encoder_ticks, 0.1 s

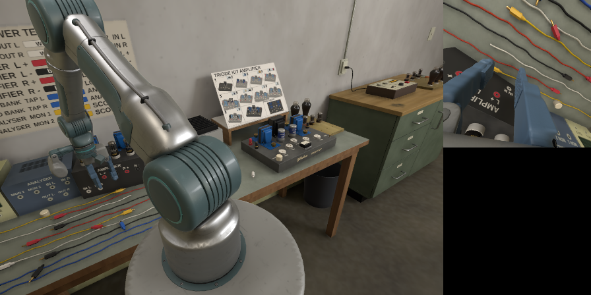R joints -2 46 98 -1 36 8, 608 20 86, 0 -1 -100, 9 100 -1, 43. Torso joints 253. Base. Camera -216 179 589, 62 -62 -49, -73 -68 -7
2024,2572,3158,2040,2458,2135,43,253,0,0,2048

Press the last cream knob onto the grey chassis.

1976,2612,3075,2041,2497,2169,43,253,0,0,2048
